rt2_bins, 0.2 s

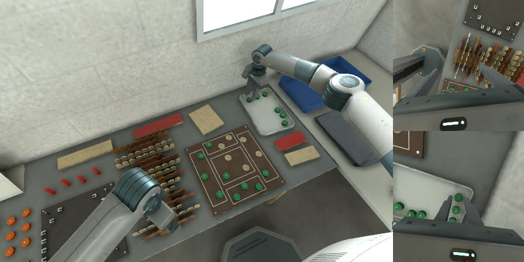R 813 -247 43, 0 0 -100, 100 7 0, 39. L 405 361 217, 0 0 -100, 90 43 0, 128. Base. Camera 245 292 880, 50 -19 -85, -41 -91 -3

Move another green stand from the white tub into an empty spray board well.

0 128 128 122 128 128 128 176 128 128 128 128 128 128 0 128 128 128
